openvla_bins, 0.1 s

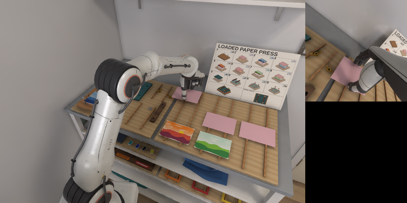R 201 -58 1078, 5 74 67, 44 -62 65, 83, tips 19 14 177, 34 116 178, 9 120 178, -14 58 81, -31 59 73. Base. Camera 742, -5 -75 -66

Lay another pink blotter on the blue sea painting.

108 126 126 128 128 128 127 128 128 128 128 128 128 128 128 128 128 128 128 128 128 128 128 128 128
